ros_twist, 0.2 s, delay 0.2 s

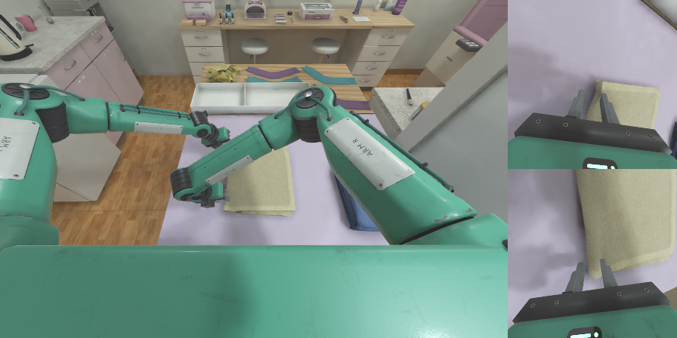R 407 122 865, 20 -32 -92, 1 -94 33, 30. L 670 123 865, 31 -35 -88, 0 -93 37, 30. Base. Head 0 56. Camera 127 3 1489, 55 0 -83, 0 -100 0

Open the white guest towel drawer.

right_twist: {linear: {x: -0.016, y: -0.117, z: 0.086}, angular: {x: 0.24, y: -0.07, z: 0.03}}
right_gripper: {position: 0.033}
left_twist: {linear: {x: -0.013, y: 0.042, z: 0.082}, angular: {x: 0.17, y: 0.14, z: 0.46}}
left_gripper: {position: 0.038}
cmd_vel: {linear: {x: 0.000, y: 0.000}, angular: {z: 0.00}}
head: {pan: 0.00, tilt: 0.00}
